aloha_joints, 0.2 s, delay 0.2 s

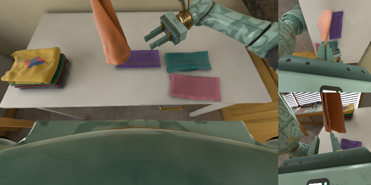R joints 80 37 -80 83 -55 83 -111, 471 -42 990, -41 87 -28, 91 43 -1, 34. L joints 116 28 -69 95 164 -139 -159, 452 96 1180, 0 -14 -99, 95 -31 5, 3. Torso joints 283. Base. Head 0 69. Camera 145 0 1292, 36 0 -93, 0 -100 0
[2.019, 0.480, -1.203, 1.658, 2.857, -2.428, -2.783, 0.03, 1.394, 0.642, -1.393, 1.445, -0.966, 1.445, -1.946, 0.31, 0.283, 0.000, 0.000, 0.000, 0.002, 1.200]

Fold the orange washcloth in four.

[2.019, 0.480, -1.204, 1.658, 2.857, -2.428, -2.782, 0.00, 1.394, 0.644, -1.393, 1.447, -0.966, 1.444, -1.946, 0.31, 0.283, 0.000, 0.000, 0.000, 0.001, 1.200]
